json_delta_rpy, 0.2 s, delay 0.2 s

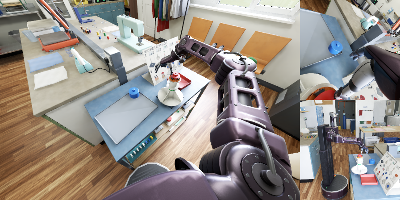R 590 -312 1032, 0 -1 -100, 61 79 -1, 81, tips 12 -9 103, 20 89 104, 6 90 105, -8 34 55, -18 33 50. Base. Head -22 51. Camera 120 -30 1424, 58 -23 -78, -37 -93 0

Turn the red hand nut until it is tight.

{"arm": {"position": {"x": -7.9, "y": -13.5, "z": -0.2}}}
